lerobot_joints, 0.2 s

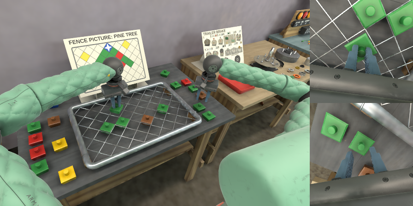R joints 92 90 -80 128 97 -99 96, 521 -510 82, 0 0 -100, 85 53 0, 36. L joints 109 16 -103 94 -72 82 -118, 749 -114 92, 0 0 -100, 22 98 0, 16. Torso joints 471. Base. Camera 143 245 710, 53 -55 -65, -67 -73 7
{"right_j1.pos": 92.3, "right_j2.pos": 90.1, "right_j3.pos": -80.1, "right_j4.pos": 128.1, "right_j5.pos": 97.1, "right_j6.pos": -99.4, "right_j7.pos": 96.3, "right_grip.pos": 33, "left_j1.pos": 108.9, "left_j2.pos": 16.3, "left_j3.pos": -102.6, "left_j4.pos": 93.8, "left_j5.pos": -72.2, "left_j6.pos": 81.6, "left_j7.pos": -118.2, "left_grip.pos": 15, "t1.pos": 471.0, "forward.pos": 0.0, "left.pos": 0.0, "turn_left.pos": 0.0}

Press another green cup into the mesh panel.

{"right_j1.pos": 90.8, "right_j2.pos": 90.6, "right_j3.pos": -81.1, "right_j4.pos": 128.5, "right_j5.pos": 95.6, "right_j6.pos": -97.3, "right_j7.pos": 96.0, "right_grip.pos": 33, "left_j1.pos": 108.1, "left_j2.pos": 16.0, "left_j3.pos": -104.2, "left_j4.pos": 94.4, "left_j5.pos": -73.1, "left_j6.pos": 79.6, "left_j7.pos": -117.8, "left_grip.pos": 0, "t1.pos": 470.5, "forward.pos": 0.0, "left.pos": 0.1, "turn_left.pos": 0.0}
